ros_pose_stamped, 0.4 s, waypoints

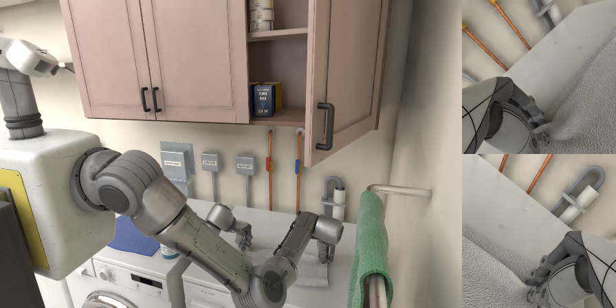R 617 -579 25, 4 0 -100, 100 3 4, 0, tips 17 40 135, 27 54 136, 7 56 135, -11 51 131. L 587 -274 22, 5 -1 -100, -97 23 -5, 3, tips 18 -44 132, 24 -63 135, 7 -64 135, -11 -59 132. Camera -328 -644 754, 87 38 -32, 39 -92 -5
right_pose: {position: {x: 0.6169, y: -0.5793, z: 0.0252}, orientation: {x: 0.695, y: 0.719, z: 0.015, w: 0.015}}
right_gripper: {position: 0.0000}
right_thumb: {thumb_x: 0.0168, thumb_y: 0.0402, thumb_z: 0.1351}
right_index: {index_x: 0.0269, index_y: 0.0539, index_z: 0.1356}
right_middle: {middle_x: 0.0072, middle_y: 0.0557, middle_z: 0.1354}
right_ring: {ring_x: -0.0109, ring_y: 0.0510, ring_z: 0.1315}
left_pose: {position: {x: 0.5868, y: -0.2742, z: 0.0221}, orientation: {x: -0.622, y: 0.783, z: -0.019, w: 0.014}}
left_gripper: {position: 0.0028}
left_thumb: {thumb_x: 0.0177, thumb_y: -0.0441, thumb_z: 0.1318}
left_index: {index_x: 0.0244, index_y: -0.0625, index_z: 0.1349}
left_middle: {middle_x: 0.0066, middle_y: -0.0636, middle_z: 0.1352}
left_ring: {ring_x: -0.0114, ring_y: -0.0593, ring_z: 0.1320}

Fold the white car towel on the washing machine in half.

right_pose: {position: {x: 0.6138, y: -0.5761, z: 0.0472}, orientation: {x: 0.688, y: 0.712, z: 0.101, w: 0.094}}
right_thumb: {thumb_x: 0.0202, thumb_y: 0.0671, thumb_z: 0.1244}
right_index: {index_x: 0.0209, index_y: 0.0389, index_z: 0.1296}
right_middle: {middle_x: 0.0063, middle_y: 0.0480, middle_z: 0.1317}
left_pose: {position: {x: 0.5895, y: -0.2751, z: 0.0301}, orientation: {x: -0.622, y: 0.780, z: -0.053, w: 0.042}}
left_gripper: {position: 0.0000}
left_thumb: {thumb_x: 0.0188, thumb_y: -0.0575, thumb_z: 0.1265}
left_index: {index_x: 0.0228, index_y: -0.0509, index_z: 0.1305}
left_middle: {middle_x: 0.0066, middle_y: -0.0582, middle_z: 0.1328}
left_ring: {ring_x: -0.0118, ring_y: -0.0583, ring_z: 0.1317}
